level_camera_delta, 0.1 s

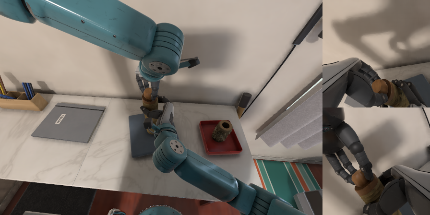R -42 377 335, -68 29 67, 70 1 71, 45, tips 16 15 124, 21 75 125, 5 77 125. L -41 316 332, 0 100 0, 55 0 -83, 31, tips 15 -23 125, 21 -69 126, 4 -68 126. Base. Head 5 50. Camera 581, 0 77 64, 100 0 0

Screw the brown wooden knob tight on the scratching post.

R501500499500500500485t504540488i499475493m500484495 L500501500499541500484t502474491i500514494m500504497 B500500500
